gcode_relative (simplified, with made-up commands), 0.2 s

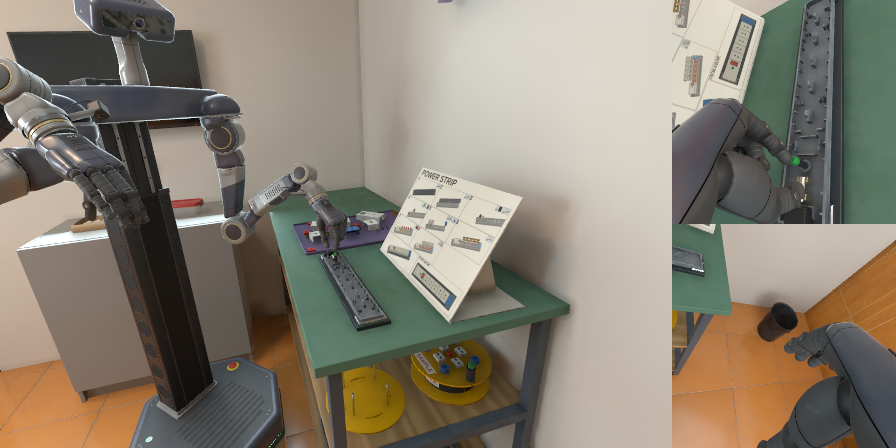R 322 -261 313, 0 0 -100, 98 17 0, 96, tips 15 -12 123, 21 106 124, 4 106 125, -13 107 122, -28 104 102. L 408 258 67, 1 0 -100, -97 25 -1, 10, tips 15 -29 124, 15 -64 126, 6 -43 74, -10 -40 66, -21 -39 59. Base. Camera 911 -516 454, -50 80 -33, 86 51 -6

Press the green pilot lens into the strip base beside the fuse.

T2 G91 G1 X0.6 Y-0.7 Z-0.2 A0.0 B0.0 C0.0 S9.5
